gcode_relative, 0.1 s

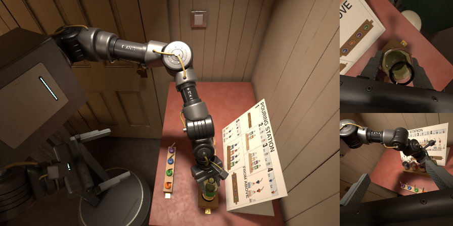R 445 6 515, 37 84 -40, 81 -50 -31, 110. L 659 168 151, 30 -22 -93, -59 -81 0, 53. Base. Camera 709 -110 944, -37 52 -77, 87 49 -8

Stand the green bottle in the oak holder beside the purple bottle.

T2 G91 G1 X0.1 Y-0.2 Z-7.5 A0.0 B0.0 C0.0 S41.5
